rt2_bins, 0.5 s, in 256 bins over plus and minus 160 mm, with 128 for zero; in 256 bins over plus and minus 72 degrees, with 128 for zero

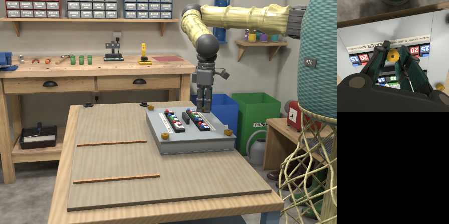R 506 -185 127, 0 1 -100, 54 84 1, 23. Base. Camera 1054 1020 528, -30 -90 -31, -95 31 2

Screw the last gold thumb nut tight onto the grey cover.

0 91 33 128 128 128 197 225 128 128 128
